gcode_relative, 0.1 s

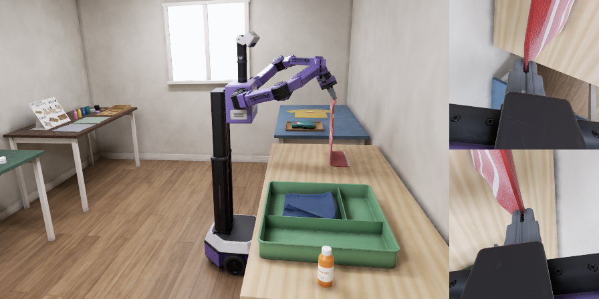R 625 -145 453, 42 0 -91, 91 1 42, 3. L 621 157 452, 42 1 -91, -91 0 -42, 4. Base. Camera 416 -2420 831, -20 93 -30, 98 19 -4

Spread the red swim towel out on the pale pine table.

T1 G91 G1 X0.0 Y0.0 Z0.0 A0.0 B0.0 C0.0 S0.0
T2 G91 G1 X0.0 Y0.0 Z0.0 A0.0 B0.0 C0.0 S0.0
